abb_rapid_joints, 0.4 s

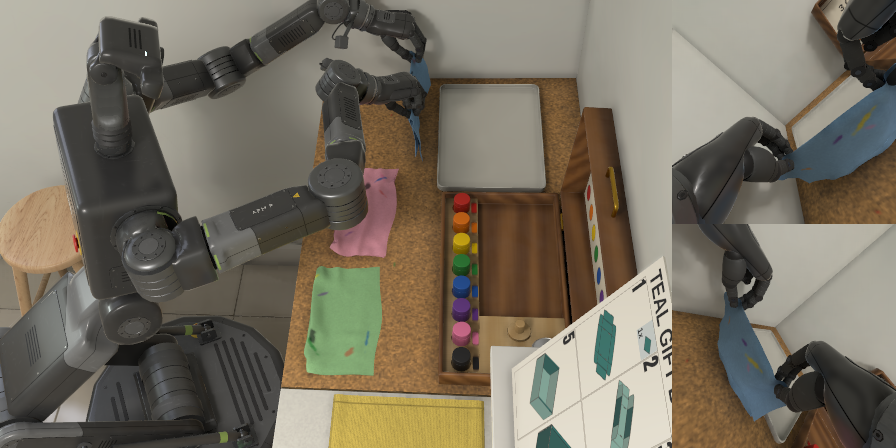R joints 103 3 -94 76 -141 73 -109, 658 82 131, 33 -9 -94, 93 18 31, 0, tips 16 40 123, 24 55 125, 7 53 124, -10 43 56, -22 42 51. L joints 68 29 -25 72 54 -60 -18, 736 244 131, 37 -11 -92, -80 47 -38, 0, tips 16 -42 125, 23 -58 125, 7 -54 127, -10 -43 56, -22 -42 51. Torso joints 174. Base. Camera 114 -1193 1433, 17 62 -77, 93 -36 -8
T_ROB_R: MoveAbsJ [103.3,2.6,-93.9,76.0,-141.1,72.6,-108.8], vmax, fine, tool0;
T_ROB_R: g_MoveTo 0.0;
T_ROB_R: Set_thumb [15.7,40.1,123.4];
T_ROB_R: Set_index [23.7,54.5,125.3];
T_ROB_R: Set_middle [6.7,53.5,124.3];
T_ROB_R: Set_ring [-10.1,42.9,55.7];
T_ROB_R: Set_little [-22.1,42.0,50.9];
T_ROB_L: MoveAbsJ [67.7,29.2,-25.2,72.4,54.1,-60.0,-17.6], vmax, fine, tool0;
T_ROB_L: g_MoveTo 0.0;
T_ROB_L: Set_thumb [16.0,-41.7,125.0];
T_ROB_L: Set_index [23.4,-58.0,124.6];
T_ROB_L: Set_middle [7.0,-54.0,127.0];
T_ROB_L: Set_ring [-10.3,-43.1,55.9];
T_ROB_L: Set_little [-22.0,-41.9,50.9];
Set_torso [173.6];
Set_base [0.0,0.0,0.0];

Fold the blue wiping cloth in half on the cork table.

T_ROB_R: MoveAbsJ [102.0,1.4,-96.1,80.7,-144.8,76.3,-103.3], vmax, fine, tool0;
T_ROB_R: g_MoveTo 0.3;
T_ROB_R: Set_thumb [16.5,47.9,121.1];
T_ROB_R: Set_index [22.4,48.7,123.3];
T_ROB_R: Set_middle [6.1,50.4,123.1];
T_ROB_R: Set_ring [-10.5,42.5,55.9];
T_ROB_R: Set_little [-21.5,42.0,51.6];
T_ROB_L: MoveAbsJ [60.4,33.1,-22.8,80.3,55.0,-58.0,-16.5], vmax, fine, tool0;
T_ROB_L: g_MoveTo 0.4;
T_ROB_L: Set_thumb [16.1,-54.5,120.4];
T_ROB_L: Set_index [22.7,-54.7,124.1];
T_ROB_L: Set_middle [5.9,-45.1,122.8];
T_ROB_L: Set_ring [-10.8,-43.7,55.3];
T_ROB_L: Set_little [-21.5,-41.7,51.1];
